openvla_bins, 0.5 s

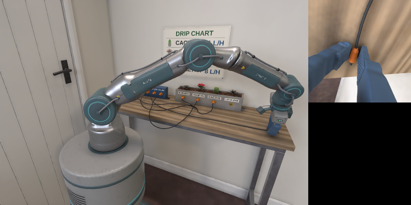R 559 126 784, 20 74 64, 40 -66 63, 18. Base. Camera 432, -1 -93 -37

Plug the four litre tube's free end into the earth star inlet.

128 130 128 128 128 129 1 128 128 128
